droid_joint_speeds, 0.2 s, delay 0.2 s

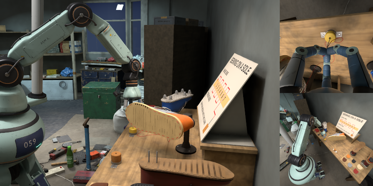R joints -48 41 94 -24 46 0, 373 362 96, 11 -17 -98, 42 90 -11, 0, tips 0 -5 134, 6 4 135, -5 5 134. Torso joints 278. Base. Camera 875 -725 505, -38 89 -23, 92 39 0

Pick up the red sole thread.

[0.00, 0.00, 0.00, 0.00, 0.00, 0.00, 0.89, 0.000, -0.036, 0.002, 0.031, 0.017, 0.003, -0.032, 0.021, 0.003, 0.000, 0.000, 0.000, 0.00]
